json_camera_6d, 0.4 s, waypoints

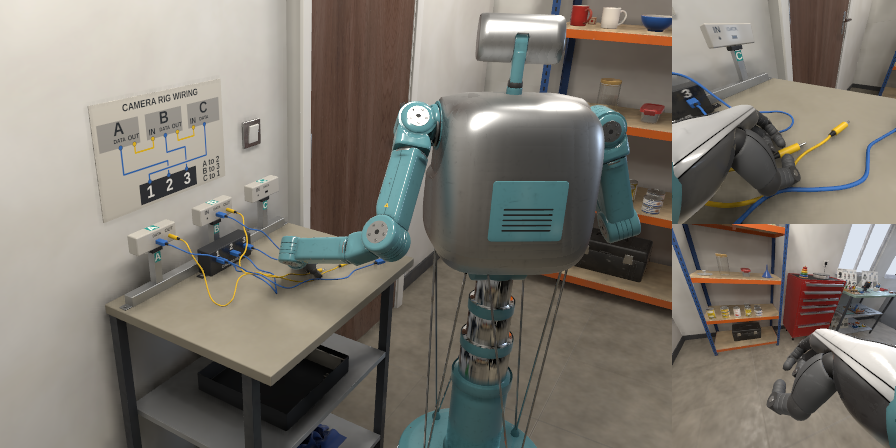R 777 -165 2069, -20 54 82, 95 -10 30, 10, tips 18 30 107, 17 65 108, 7 44 74. L -58 146 1846, 48 65 59, 46 40 -80, 6, tips 18 -32 106, 18 -62 107, 7 -43 74. Base. Camera 860, 2 -92 -39
{"right": {"position": [0.777, -0.165, 2.069], "rotation": [-0.246, -0.836, 0.490, 0.948, -0.103, 0.301], "gripper": 0.010, "thumb": [0.018, 0.030, 0.107], "index": [0.017, 0.065, 0.108], "middle": [0.007, 0.044, 0.074]}, "left": {"position": [-0.058, 0.146, 1.846], "rotation": [0.751, -0.651, 0.108, 0.457, 0.395, -0.797], "gripper": 0.006, "thumb": [0.018, -0.032, 0.106], "index": [0.018, -0.062, 0.107], "middle": [0.007, -0.043, 0.074]}, "base": [0.000, 0.000, 0.000]}

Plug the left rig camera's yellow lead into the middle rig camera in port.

{"right": {"position": [0.777, -0.165, 2.069], "rotation": [-0.246, -0.836, 0.490, 0.948, -0.103, 0.301], "gripper": 0.010, "thumb": [0.017, 0.029, 0.106], "index": [0.017, 0.064, 0.108], "middle": [0.007, 0.044, 0.073]}, "left": {"position": [-0.057, 0.148, 1.846], "rotation": [0.751, -0.651, 0.111, 0.459, 0.395, -0.796], "gripper": 0.000, "thumb": [0.018, -0.036, 0.106], "index": [0.019, -0.055, 0.108], "middle": [0.007, -0.043, 0.074]}, "base": [0.000, 0.000, 0.000]}
